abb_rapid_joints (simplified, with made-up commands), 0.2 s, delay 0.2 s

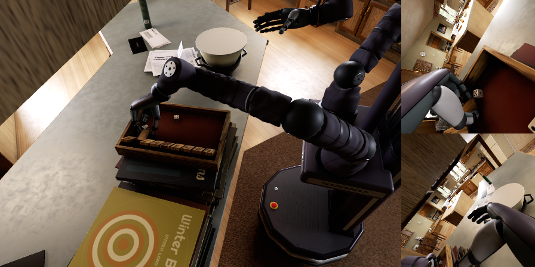R joints -33 -38 1 132 114 -29 -36, 412 -84 421, 66 73 -14, 72 -68 -17, 114, tips 15 -24 137, 21 109 141, 4 109 141, -13 110 136, -28 111 118. L joints 22 34 42 82 -87 59 36, 750 340 235, 4 43 -90, -100 -4 -6, 13, tips 15 -20 140, 15 -62 142, 7 -35 79, -9 -32 70, -22 -32 62. Torso joints 519. Camera 359 827 895, 23 -60 -76, -95 -29 -6
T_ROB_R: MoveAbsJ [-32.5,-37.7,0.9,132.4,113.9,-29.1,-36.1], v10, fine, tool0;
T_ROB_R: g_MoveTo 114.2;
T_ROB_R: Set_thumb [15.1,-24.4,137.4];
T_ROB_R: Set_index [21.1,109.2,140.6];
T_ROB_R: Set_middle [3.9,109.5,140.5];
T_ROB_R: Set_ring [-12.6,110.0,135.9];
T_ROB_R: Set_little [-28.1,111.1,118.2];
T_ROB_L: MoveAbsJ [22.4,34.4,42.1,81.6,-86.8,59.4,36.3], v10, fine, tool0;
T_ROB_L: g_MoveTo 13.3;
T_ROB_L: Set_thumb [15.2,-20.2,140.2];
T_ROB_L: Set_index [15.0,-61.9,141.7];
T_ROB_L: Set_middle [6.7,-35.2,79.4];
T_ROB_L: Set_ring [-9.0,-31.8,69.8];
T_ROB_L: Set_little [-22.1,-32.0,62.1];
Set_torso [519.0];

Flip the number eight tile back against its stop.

T_ROB_L: MoveAbsJ [20.4,34.0,41.7,76.5,-85.7,62.8,30.5], v150, fine, tool0;
T_ROB_L: g_MoveTo 0.0;
T_ROB_L: Set_thumb [15.0,-23.1,139.1];
T_ROB_L: Set_index [15.0,-58.1,139.5];
T_ROB_L: Set_middle [6.8,-35.3,74.3];
T_ROB_L: Set_ring [-9.1,-33.6,65.6];
T_ROB_L: Set_little [-22.1,-32.0,59.1];
